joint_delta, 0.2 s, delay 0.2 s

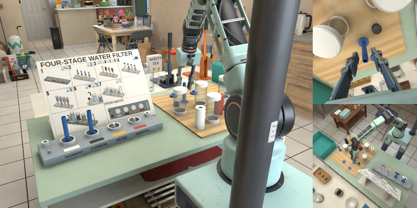R joints 13 38 -12 82 13 46 -16, 631 -224 92, 25 -7 -97, 24 97 0, 38. Torso joints 346. Base. Camera -300 415 483, 81 -43 -39, -47 -88 -2

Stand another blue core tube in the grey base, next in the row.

R500500500499500500500469 B500500500
